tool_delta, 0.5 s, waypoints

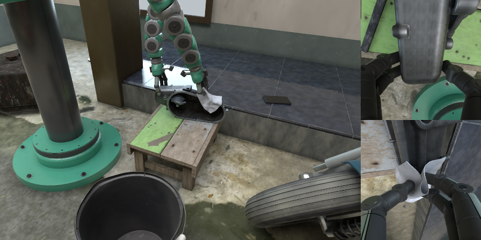R 132 530 1065, 35 89 29, 22 -38 90, 5, tips 0 -18 144, 12 9 145, -12 1 145. L -82 578 1147, 15 98 -11, -25 -7 -97, 54, tips 0 39 145, 12 -34 146, -12 -32 147. Camera 903, 2 55 83, 100 -3 0

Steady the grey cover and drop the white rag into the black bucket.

R488530458500500500495t500506498i500495499m500497499 L499500501500500501486t500479496i500517496m500517496
